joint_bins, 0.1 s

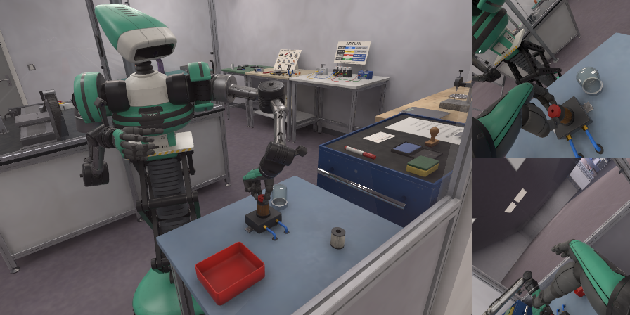R joints 7 10 -20 137 33 -47 73, 420 36 353, 16 99 -4, 98 -15 8, 96, tips 15 -12 123, 21 106 124, 4 106 125, -13 107 122, -28 104 102. L joints 87 53 -99 72 115 -104 -139, 430 330 102, 0 -1 -100, 93 37 0, 20, tips 14 -29 123, 24 -66 125, 6 -63 124, -10 -40 61, -21 -40 55. Torso joints 330. Base. Camera 1204 127 611, -90 15 -41, 20 98 -7

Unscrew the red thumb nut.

128 128 128 128 128 128 128 255 128 128 128 128 128 128 128 128 128 128 128 128 128 128 128 124 137 133 131 137 142 155 11 128 128 128 128 128 128 128 128 128 128 128 128 128 128 128 128 128 128 128
